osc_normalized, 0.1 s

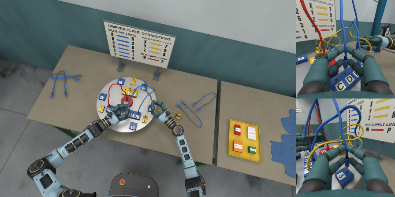R 633 -24 965, 66 75 1, 75 -66 -1, 0, tips 18 -6 132, 19 9 131, -19 15 131, -19 -8 131. L 572 133 977, 74 -67 -3, -67 -74 1, 1, tips 19 8 131, 19 -9 131, -19 -11 131, -19 12 131. Base. Camera 217 16 1939, 42 0 -91, 15 -99 7

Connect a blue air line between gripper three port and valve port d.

[-0.001, -0.001, -0.005, 0.000, 0.000, 0.000, 1.00, 0.000, 0.000, 0.000, 0.000, 0.000, 0.000, 0.000, 0.000, 0.000, 0.000, 0.000, 0.000, 0.000, -0.001, -0.002, 0.000, 0.000, 0.000, 1.00, 0.000, 0.000, 0.000, 0.000, 0.000, 0.000, 0.000, 0.000, 0.000, 0.000, 0.000, 0.000, 0.000, 0.000, 0.000]
